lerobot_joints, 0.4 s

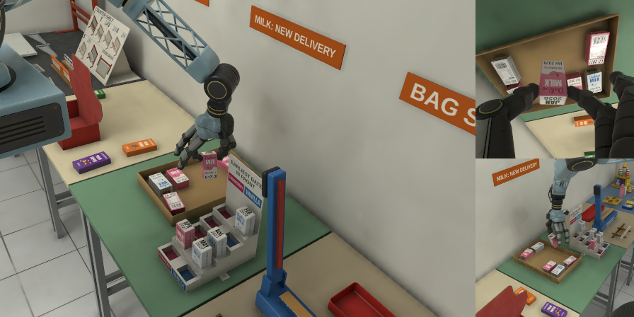R joints -47 87 -51 101 -77 -59 -34, 680 129 175, 4 18 -98, -91 42 4, 41, tips 0 -36 176, 30 95 176, 0 28 178, -30 95 176. Torso joints 895. Camera -39 -698 925, 59 57 -57, 73 -67 8
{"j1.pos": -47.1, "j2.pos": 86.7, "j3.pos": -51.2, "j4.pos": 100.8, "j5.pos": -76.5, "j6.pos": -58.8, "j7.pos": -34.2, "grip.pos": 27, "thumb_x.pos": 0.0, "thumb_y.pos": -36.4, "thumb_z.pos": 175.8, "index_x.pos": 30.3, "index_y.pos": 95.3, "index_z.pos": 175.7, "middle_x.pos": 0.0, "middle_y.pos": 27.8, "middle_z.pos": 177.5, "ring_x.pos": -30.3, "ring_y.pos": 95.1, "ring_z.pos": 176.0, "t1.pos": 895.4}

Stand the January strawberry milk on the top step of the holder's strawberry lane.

{"j1.pos": -46.5, "j2.pos": 82.1, "j3.pos": -47.4, "j4.pos": 113.4, "j5.pos": -63.1, "j6.pos": -58.7, "j7.pos": -36.9, "grip.pos": 17, "thumb_x.pos": 0.0, "thumb_y.pos": -28.1, "thumb_z.pos": 173.8, "index_x.pos": 30.3, "index_y.pos": 94.9, "index_z.pos": 175.9, "middle_x.pos": 0.0, "middle_y.pos": 14.9, "middle_z.pos": 173.6, "ring_x.pos": -30.3, "ring_y.pos": 95.4, "ring_z.pos": 175.6, "t1.pos": 894.8}
